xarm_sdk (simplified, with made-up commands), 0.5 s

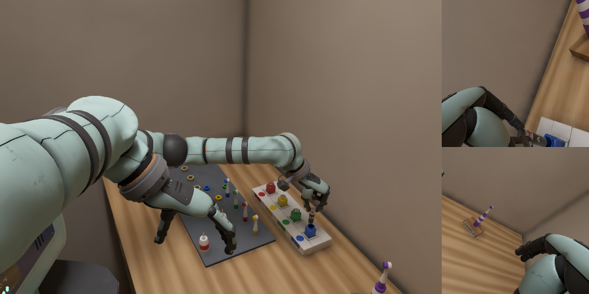R 343 33 1205, 0 0 -100, 100 0 0, 81, tips 13 -10 103, 18 89 104, 3 90 105. L 587 420 929, -1 0 -100, -100 -2 1, 4, tips 13 -27 104, 13 -48 105, 6 -38 52. Base. Camera 423 -310 1586, -9 84 -54, 99 10 -2
right.set_servo_cartesian([342.6, 32.8, 1204.6, -179.8, 0.2, 90.1])
right.set_gripper_position(850)
right.move_thumb(12.6, -10.3, 103.3)
right.move_index(17.8, 89.0, 104.3)
right.move_middle(3.4, 89.6, 105.3)
left.set_servo_cartesian([587.2, 420.1, 928.9, 179.7, 0.0, -88.7])
left.set_gripper_position(41)
left.move_thumb(12.8, -26.9, 104.1)
left.move_index(13.3, -48.5, 105.0)
left.move_middle(5.8, -38.2, 52.4)
base.move(0.0, 0.0, 0.0)

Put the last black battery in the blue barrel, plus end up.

right.set_servo_cartesian([341.6, 33.5, 1204.9, -179.8, 0.2, 90.1])
left.set_servo_cartesian([589.1, 418.6, 921.2, 180.0, -0.1, -89.0])
left.set_gripper_position(0)
left.move_thumb(13.8, -36.8, 101.3)
left.move_index(14.7, -38.8, 101.4)
left.move_middle(5.8, -37.7, 53.0)
